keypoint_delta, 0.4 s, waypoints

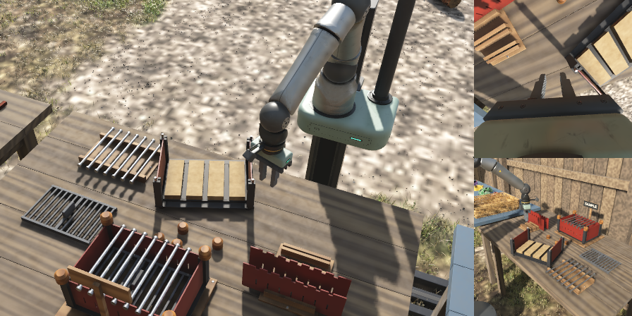R 122 1009 997, 0 100 0, -76 0 65, 28. Base. Camera 1189, 2 68 73, 100 -3 0

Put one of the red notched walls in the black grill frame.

R529509406481500486519500513
